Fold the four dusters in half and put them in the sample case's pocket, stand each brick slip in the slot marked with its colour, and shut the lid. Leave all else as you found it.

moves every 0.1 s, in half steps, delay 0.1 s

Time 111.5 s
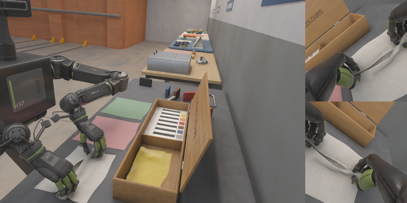C522 R436627386504599510599497483015t516538621i521560624m504576625r487565622l472567609e357598332 L447628426498599489406502533011t516460621i521440624m503428625r487436622l472434609e463575505

R488510505t500501500 L490508503t500501501i500501500
Ri500499500r500498500 Lt500503502i500499501l500501500
Rt500498501i500501501m500493500l500498500 Lt499505502m500505500r500502500l500502500
Rt499496502i500502501r500499500 Lt499506502i500498501r500502500
Rt499494502i500503501m500494500r500498500 Lt499506502l500502500
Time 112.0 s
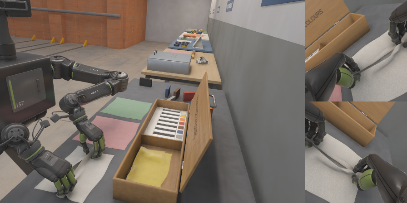C522 R436627386504599510599497484010t516540621i521558623m504571625r487562621l473564609e356598332 L446628426498599489406502533009t516460622i521440624m504432625r487439622l473437609e463575504

Rt499494502l500499500 Lt500505501i500498501m500505500
Rt499490502i500508502m500496500r500504500l500504500 Lt500504501
Ri500508502r500509500l500507500 Li500498500r500501500
Ri500508501m500495500r500510500 Lt500502501m500504500
Rm500494500r500505500 Lt500502500i500499500
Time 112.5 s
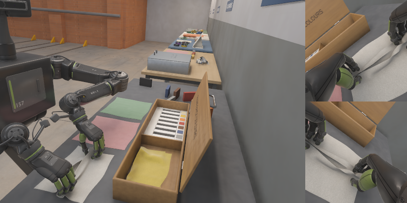C522 R435627386504599510599497484024t515529624i521565625m504571625r487564621l473566609e356598332 L446628426498599489406502533018t515467624i521438625m504432625r487441622l473439609e463575504

Ri501504501m500493500r500501500 Lt500502500
Rm500492500r500498500
hold
Ri500502500m500492499
Rm500491498
